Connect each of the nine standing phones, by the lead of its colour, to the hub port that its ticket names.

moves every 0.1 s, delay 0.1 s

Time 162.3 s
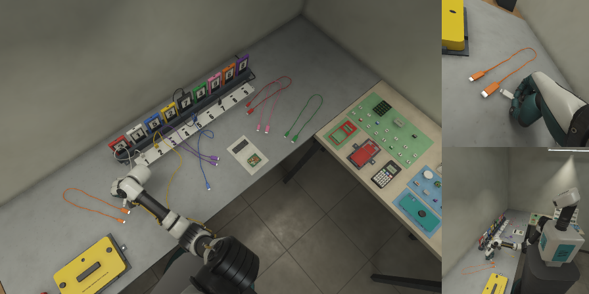C568 R399788305500599486400500502000t518538605i519552607m507543570r491540562l479540556e479747258

R500498499m500500497r499500497l500500498
R500496499m500500497l500500498
R500493500m500500497r500501497l500501498
R500488501t502512493m500500497l500501498
R500483504m500501498r500501498
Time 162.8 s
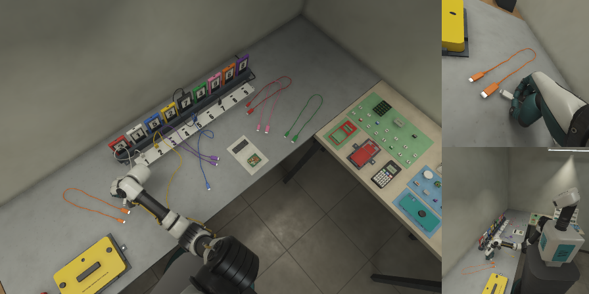C568 R399786305500599486400500502000t518538606i520552608m507543565r490541558l479541553e479747258

R500480507m500501498r499501499l500501498
R500481509
R500485509
R500491506m500501499r500502499
R500495502
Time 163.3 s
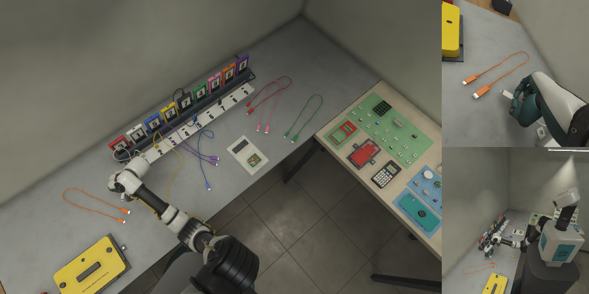C568 R399778310500599486400500502000t518538606i520552608m507545563r490542556l478542551e478745263

hold
hold
R500489505504497504500
R500479513510493509500
R500471520516490514500
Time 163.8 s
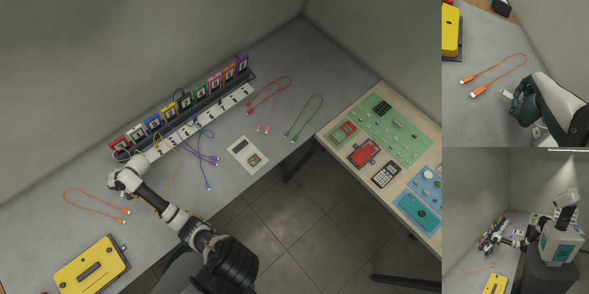C568 R399776312496599490400496499000t518538606i520552608m507545562r490543556l478542550e478745263

R501467523520489517500t501514493i502487492
R502467523522488517500
R502470520523488517500t502516490i503485489
R501472518524488517500t503519488i504482487
R501475517525489516500t504521485i505480484
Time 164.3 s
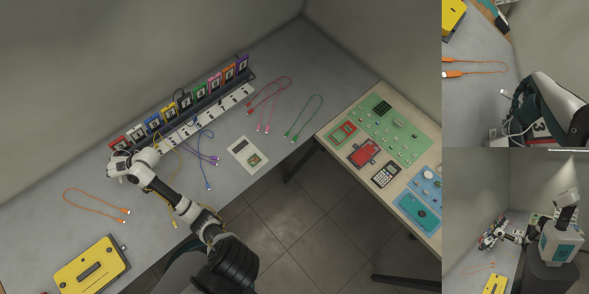C568 R398760325466591523408473472000t517539606i519552608m507545562r490543556l478542550e488746270

R501475518525490515500t504523483i505478482
R502474517526491515500t504525481i506477479
R502472517526493514500t504524483i506478481
R503471517527494514500t504524482
R504469518528496514500
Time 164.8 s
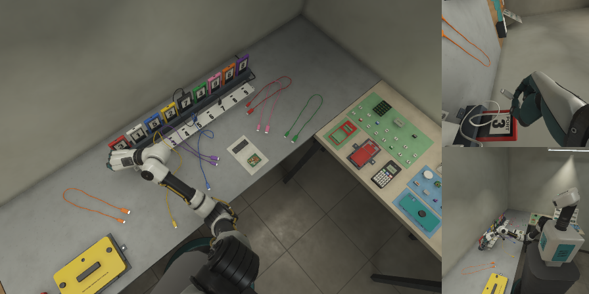C568 R398745335440561552422470444000t517539606i519552608m507545562r490543556l478542550e501745276

R506469519528497514500i506477480
R508471520528498512500t504521486i505480484
R510475524528500511500t503517489i504483488m500501499r500501498l500501499
R512485528525503509500t502513492i503487491r500501499
R514494533521505507500r500500499
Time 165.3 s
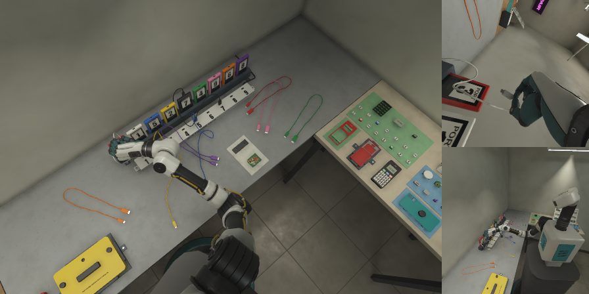C568 R402730348429515569430486430000t517539606i519552609m507546562r490544555l478543550e513741283

R516504536515507504500t502512493m500499501r500500501l500499501
R517509536510507502500
R514510529506506502500
R510507520502505501500
R505503509
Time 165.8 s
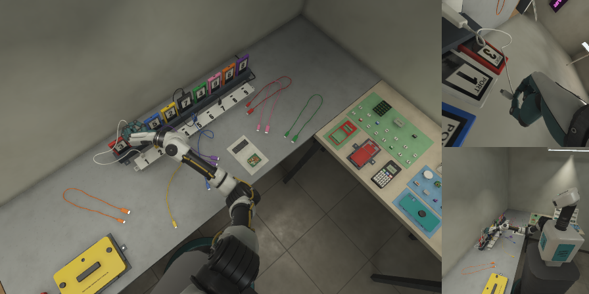C568 R410733366437496577423495437000t517538607i519552609m507545562r490544556l477542550e520735291

R501499501500501500500
hold
hold
hold
hold
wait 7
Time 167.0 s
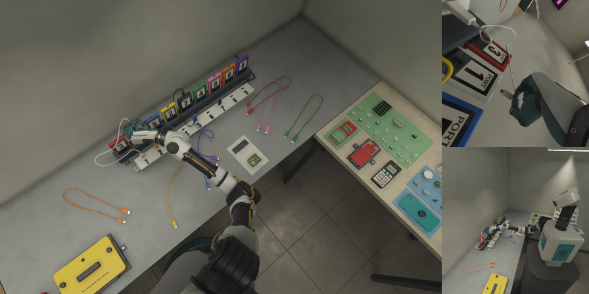C568 R411734368438496578422495438000t517538607i519552609m507545562r490544556l477542550e520734292

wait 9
R498503498501504498500
R498507497502507496500
R498506496502505497500t502515491i503486490r500499500l501500500
R499502497t502513492i503487491
R500502499
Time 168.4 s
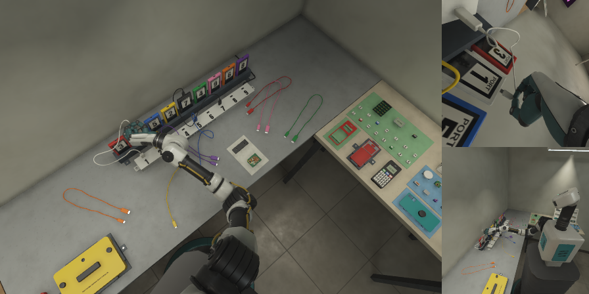C568 R410736367443497582418499443000t517539607i519552609m507545562r490543556l478542550e517738287

R501503499
Rt502515491i503486490
Rt503517489i504483488
Rt503520487i504481485
Rt504522485i505479483
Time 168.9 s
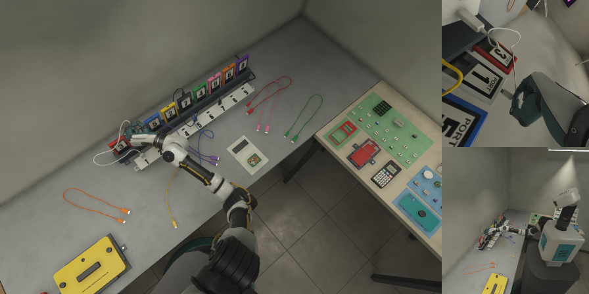C568 R411737367443496582418499443000t517539607i519552609m507545562r490543556l478542550e517738287

Rt505524482i506478480
R499500499t505526480i506476478
R499497499
R499496499
R500495499t505524482i506477480
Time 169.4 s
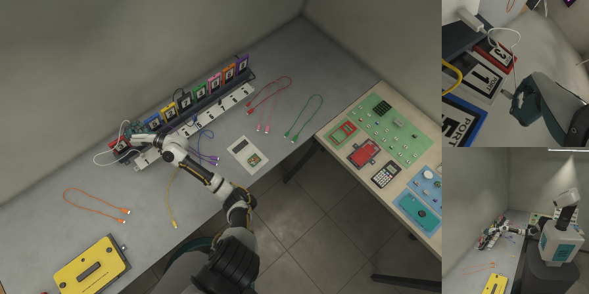C568 R411737367443497582418499443000t517539607i519552609m507545562r490543556l478542550e517738287

R501495498t504521486i505480484m500500499r500501499
R502497498t503517489i504483488m500501498r499501498l500501499
R501499498t502513492i503486491m500501499
R500501499r499500500
R500502499m500499501r500500501l500499501
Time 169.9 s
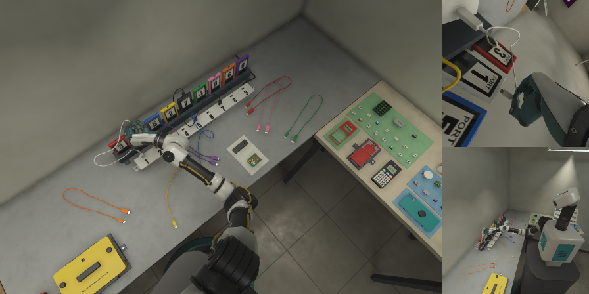C568 R411736367443497582418499443000t517539607i519552609m507546561r489544554l478543549e518738287

R500502499
R500503498
Rt503516490i504484488m500500501
Rt503519488i504482486
Rt504521485i505480483l501500500
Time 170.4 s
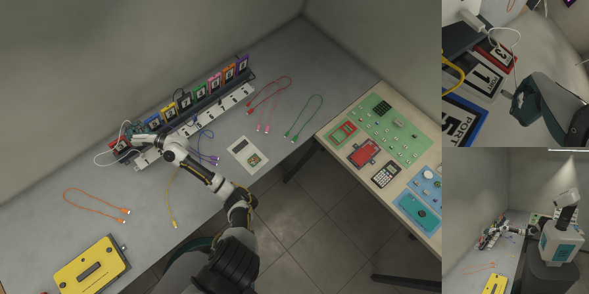C568 R411737367443496582418499443000t517539607i519552609m507545562r490544556l477542550e518738288

Rt504523483i505478481
Rt505526479i506476477
R499502499
R499504499
R499505498
R500507498
R500509499
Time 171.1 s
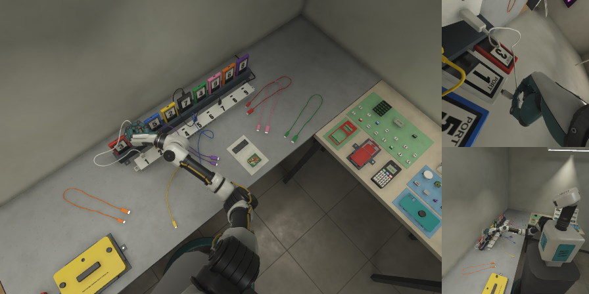C568 R411737367443496582418499443000t517539607i519552609m507545562r490544556l478542550e518738288

R499510499
R499511499
R499512499
R499510499
R500510499
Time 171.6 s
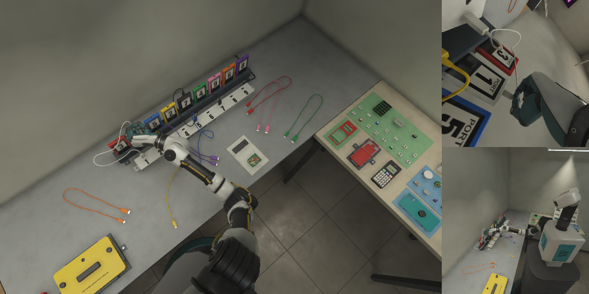C568 R411738367443495582418499443000t516539607i519553609m507545562r490544556l478542550e518738288

hold
hold
R500505499t505525480i506475478r500499500
R500500498500500500500t504518486i504483485m500500502r500498502l500499501
R499499498t502504495i501498494m500499507r500499504l501499503
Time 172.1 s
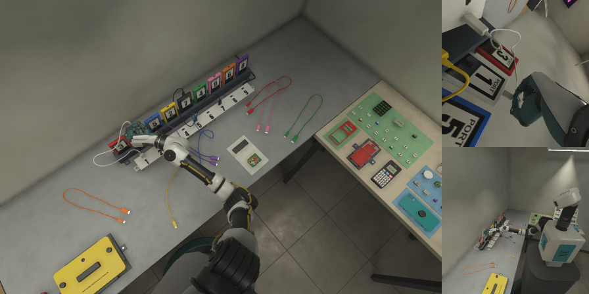C568 R411738367443496582418499443000t516539607i519553609m507545562r490543556l478542550e518738288

Rt501491499i499511498m500500508r500498508l501498508
Rt501489501i498513499m500499509r500499505l501499505
R500499496t501487502i498513501
R501498495t500495501i499505501r500500502l500500502
R503498493
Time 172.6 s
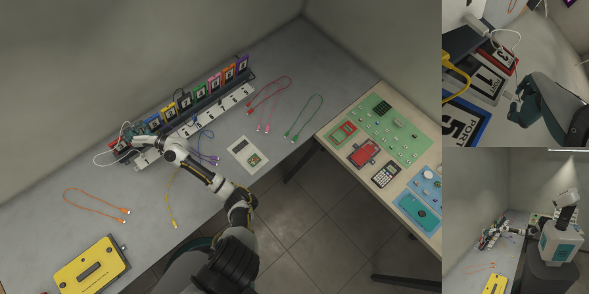C568 R411739367443495582418499443012t518528607i517566607m507544573r490541563l479540557e518738287

R508498487i500498500r500500502
R512498480r500500502l500500501
R515499477
R514499478r500499501
R508498486
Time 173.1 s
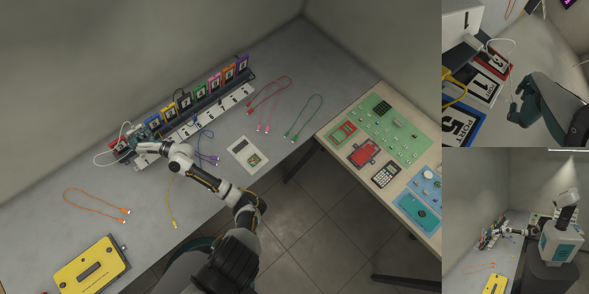C568 R417739359443495582418499443011t517528607i517565608m507544574r490541566l478540559e526739283

R502498494
hold
hold
hold
R502502488498497498500
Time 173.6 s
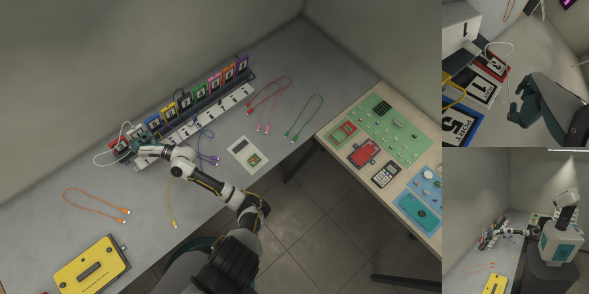C568 R418739357443495582418499443010t517529607i517565608m507544574r490540566l478540559e529739281

R505507476495494496500t500504499i500497499r500500499l501500500
R508513464489490492500t500501500i500499500r500500501
R509515459485488488500t501505498i501495498m500500499r500500499
R509516463482489485500t500499500i500500501m499500501r500500501
R508516471479491482500t500503499i500496499m500500499r500500499
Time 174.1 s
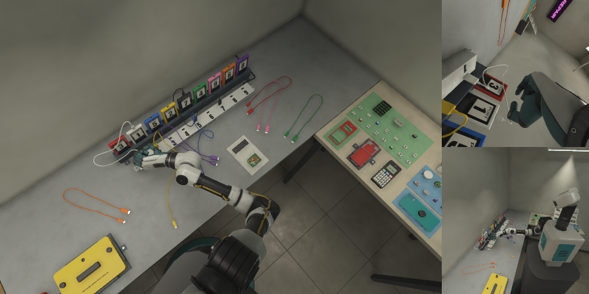C568 R422746341433517572427499432006t518532606i518562607m507544573r490540566l479540559e537737280

R507515478478493481500t500499501i500501501m500500501r500500501
R508514481478495480500
R509513483480498481500
R509511484482500482500
R507508487485500486500
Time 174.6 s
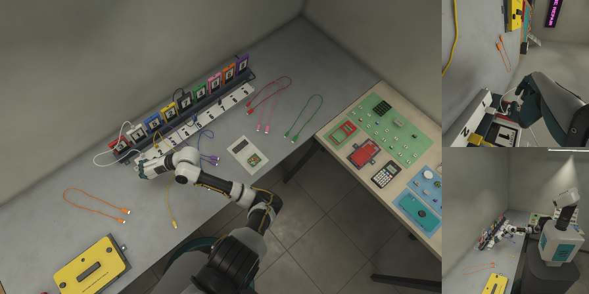C568 R427756330441562551432495427006t518531606i518562608m507543574r490540566l479540559e539734284

R505505491489500490500
R502502495494500495500
hold
hold
R500499499
hold
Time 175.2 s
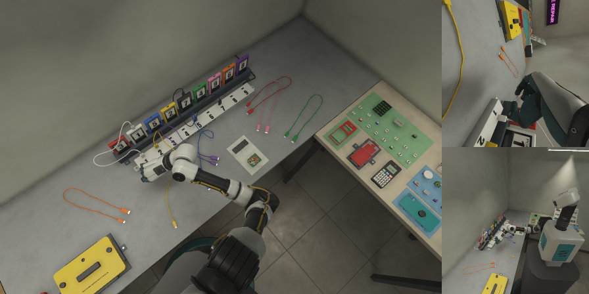C568 R429759327449575542431494428007t518531606i518562608m507543574r490540566l479540559e536734286

hold
B500499495
B499494482
B498487465
B497481450
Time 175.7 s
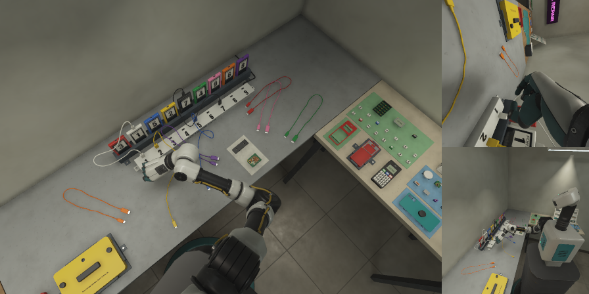C568 R432759328450575543429494429007t518531606i518562608m507543574r490540566l479540559e539734285

B496478443
B495478442
B496480449
B497485461
B499493479
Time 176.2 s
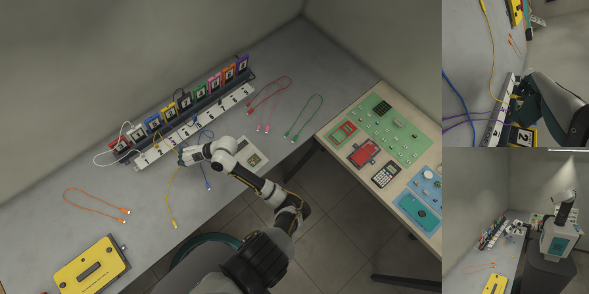C568 R469759344460575552417493445007t518531606i518562608m507543574r490540566l479540559e563733280

hold
hold
hold
hold
R502500501
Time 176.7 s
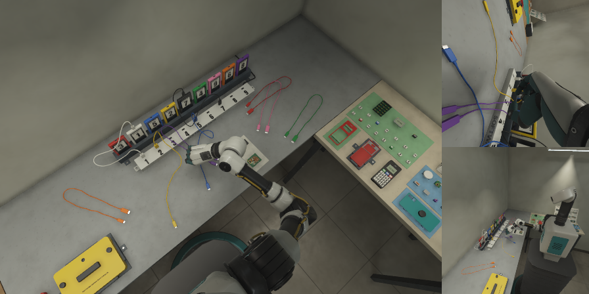C568 R473759345462575554415494448007t518531606i518562608m507543574r490540566l479540559e567734278

hold
hold
hold
hold
hold
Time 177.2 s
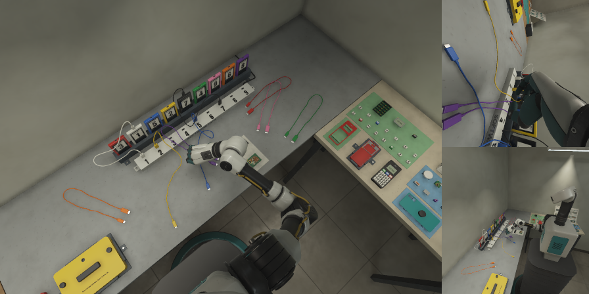C568 R474759345462575554415494448007t518531606i518562608m507543574r490540566l479540559e567734278

R502502495494501496500
R505506489486502492500
R506509483479503489500
R508512479474504486500
R509514478472505484500
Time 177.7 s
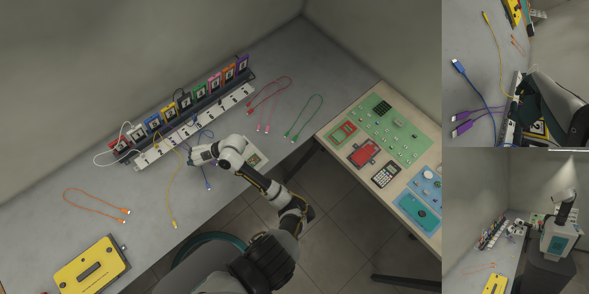C568 R476762341471587540413493451007t518531606i518562608m507543574r490540566l479540559e564734279

R509516479472506483500
R508519481474506484500
R507523484476506486500
R504524490484505490500
R501522494491503493500
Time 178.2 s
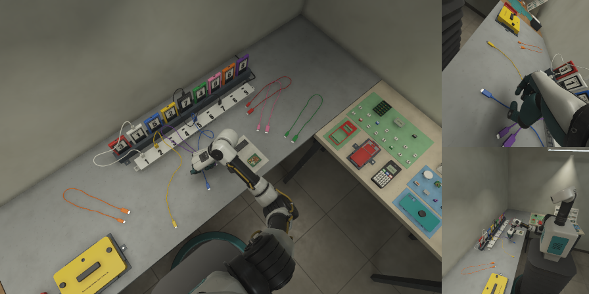C568 R482773329499600496407497463007t518531606i518562608m507543574r490540566l479540559e551739281

R500513497496501496500
hold
hold
hold
hold
hold
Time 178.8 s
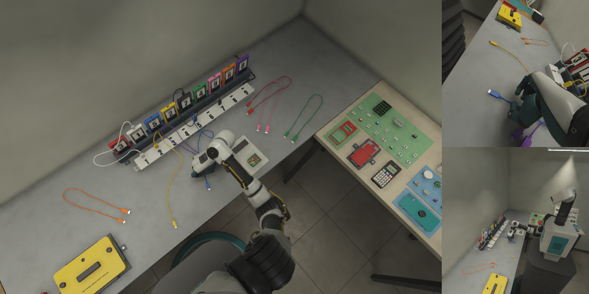C568 R483779327505599487406500466007t518531606i518562608m507543574r490540566l479540559e546742280

R500499501
hold
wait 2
R501504494
R503509490
R504512487
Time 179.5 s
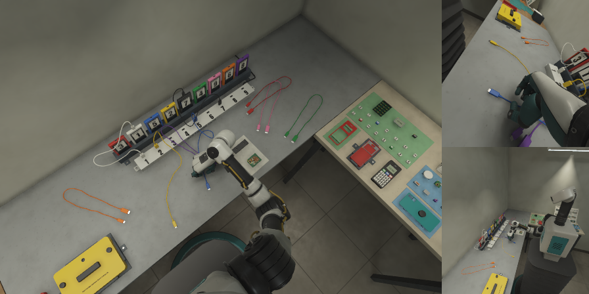C568 R483780327505599487406500466007t518531606i518562608m507543574r490540566l479540559e547742280

R503512487500501501500
R503512488
R502510491
R501507495
R500504497
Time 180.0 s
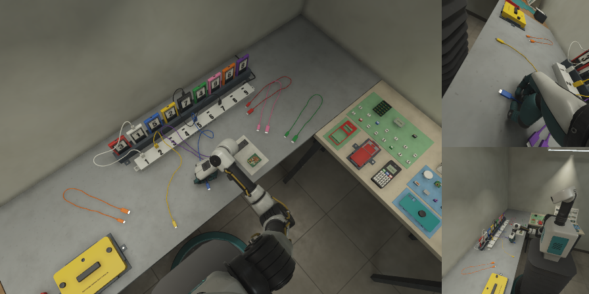C568 R485787322504599487406500467007t518531606i518562608m507543574r490540566l479540559e550743274

R499502498
R499500499
hold
Ri499501500
Rt499499501
Rt499505500i500496500
hold
Rt500504500
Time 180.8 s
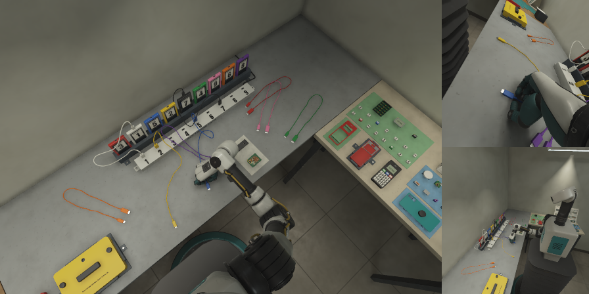C568 R486788321504599487406500467006t518532606i518562607m507543574r490540566l479540559e550744273

Rt500502500i500495500
hold
Rt500496501i500496501
Ri500496500
Ri500496500
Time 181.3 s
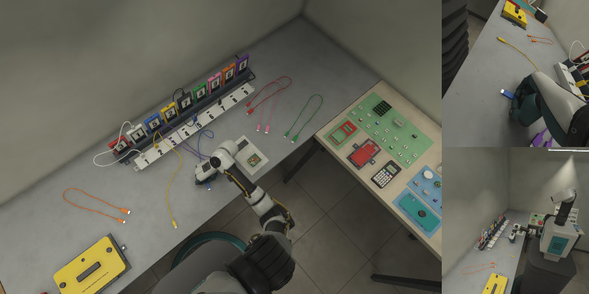C568 R485788321504599487406499467000t517536606i519556608m507543574r490540566l479540559e550744273

Rt501505498i501496498r500500499
Rt502515492i503488491m500500497r500500497l500500498
Rt503524486i504482485
Rt503520488i504484488m500500497r500500497l500500497
R499499499t502516491i503487491m500500497r500500497
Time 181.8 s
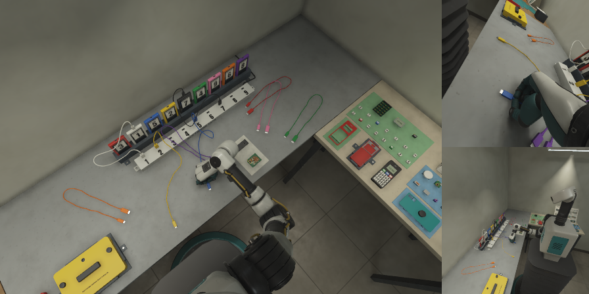C568 R486788321504599487406499467000t518537605i519552606m507544572r490540564l479540558e550744273

Rt501511494i502490494m500500497r500500497l501501498
Rm500500497r500500497l501501498
Rt502514492i503487492m500500497r500500497l501501498
R499498499t502516490i503485490m500500497l500500498
R499496499t503519488i504483488m500500497r500501497l500500498
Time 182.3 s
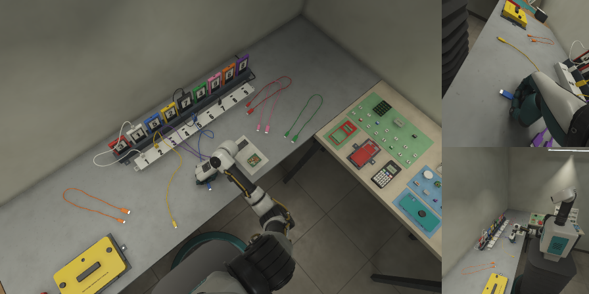C568 R486788321504599487406500467000t517538605i519552607m507544568r490540560l479541554e550744273

R499493500m500500497l500500498
R499488502t502515492i503487492m500500497r500501497l500501498
R498484504t501512493i502489493m500501498r500501498
R497481507t502512493
R496482509r499502499
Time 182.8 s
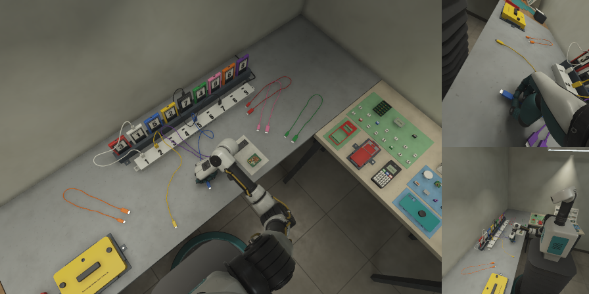C568 R485784322504599487406499467000t517538606i519552608m507544563r490541556l478541551e551743275

R496485509
R496490506
hold
R499498500
hold
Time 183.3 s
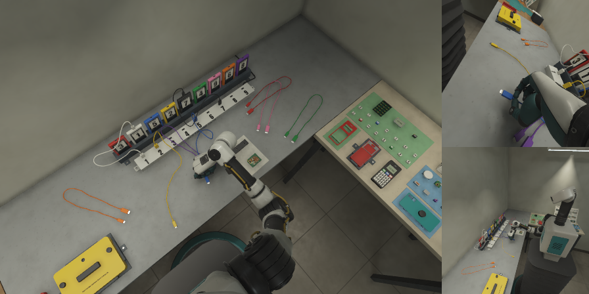C568 R484778326504599487406500467000t518538606i520552608m507545563r490543556l478542551e549741279

hold
R497486502503498501500
R495472505506495503500
R492457508510493505500
R491449508512492507500
R491443509513491507500
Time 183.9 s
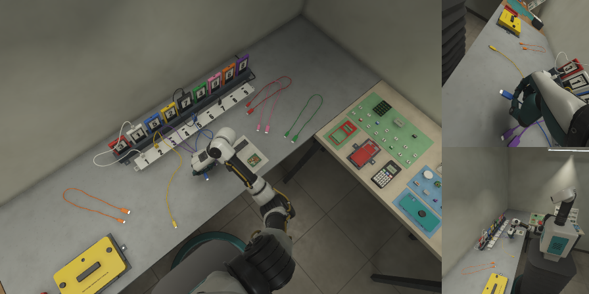C568 R482768328501600495408499461000t518538606i520552608m507545563r490543556l478542551e551739283

R491444509514491507500t502514492i502487491
R490443509515492507500t502513493i502487492
R491444508515492507500t502514492i502487491
R491443508515492507500
R492443508516493507500
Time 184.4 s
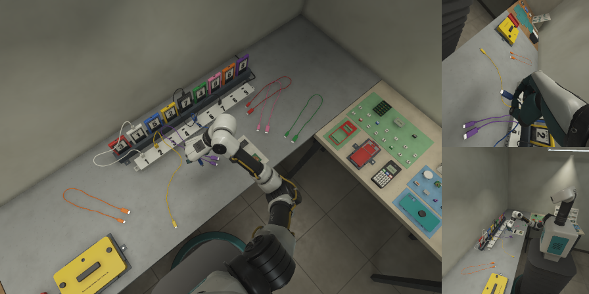C568 R477739334487597520415499447000t517538606i519552608m507545563r490543556l478542551e555729294

R492443509517493508500
R492445509518493509500
R491447512518494510500
R489447515518493512500t502513493i503488492
R486451521519492514500
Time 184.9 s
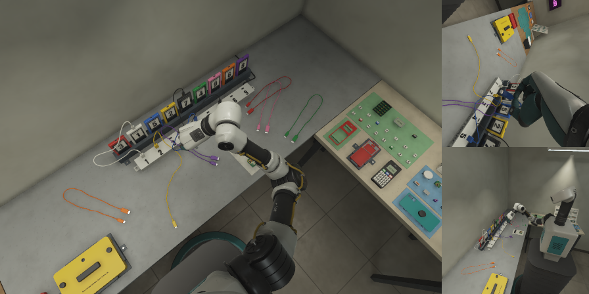C568 R473710341469583546422506438000t517538606i519552608m507545563r490543556l478542551e557716305

R483458528520492516500t502515491i503486490
R477473534519491518500t503518489i504484488
R472487539518491520500t503520487i504482486
R470505540516493520500t504522484i505480483
R471520539514495519500t504524482i505478481
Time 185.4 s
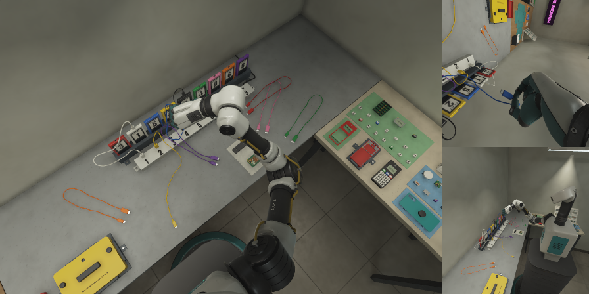C568 R460691359438547562431505427000t517538606i519552608m507545563r490543556l478542551e549716308

R473533535512498517500t505525481i506477480
R475539531510502515500t504525481
R476544525508504513500
R476547521507506512500
R475550517506507510500
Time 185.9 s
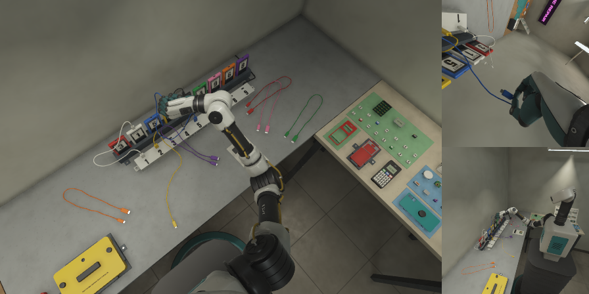C568 R447706376429518568431500427000t517538606i519552608m507545563r490543556l478542551e539726302

R473548511504507508500
R470542504503506506500
R468535498503505504500
R471524494503503503500
R478514493
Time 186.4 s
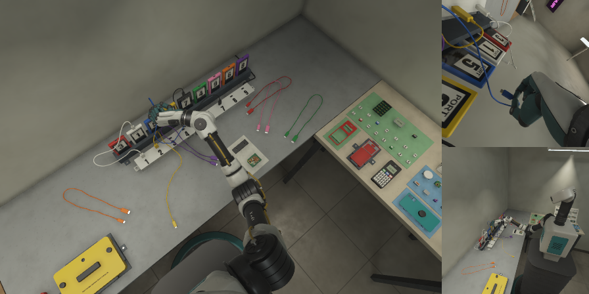C568 R433730382435503576424495435000t517538606i519552608m507545563r490543556l478542551e523735294

R489505496501501501500t504524482i506478481
R497501498t503521486i504481485m500501499r500501499l500501499
Rt503517490i504484489m500501498
R500498498t502513492i503487491
hold
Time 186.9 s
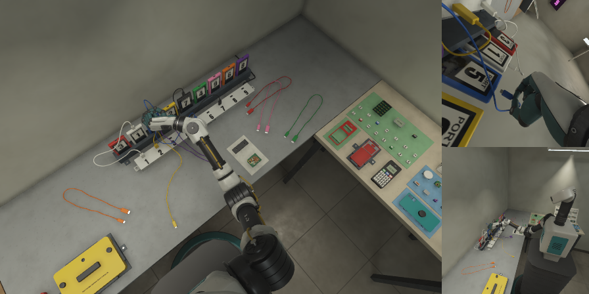C568 R427734381436500577423495437000t517538607i519552608m507545562r490543555l478542550e518736291

Rm500500501
hold
R500497497
hold
hold
hold
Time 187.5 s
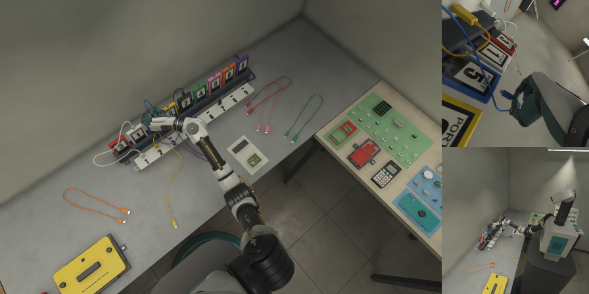C568 R427734381436500577423495436000t517538607i519552608m507546562r490543555l478543550e518737291

R499503499501496499500
R499507499502493498500
R500506499502494498500
R501503499
R500502498
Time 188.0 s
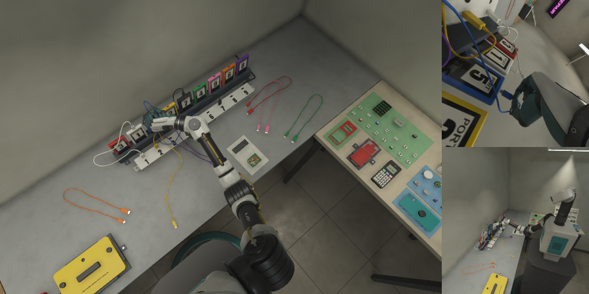C568 R427736381432500573427498432000t517538607i519552608m507546562r490543555l478543550e518735294

R500503498
Rt502515491i503486490r500500501l500499501
Rt503517489i504484488
Rt503520487i504482486
Rt504522484i505480483l501500500
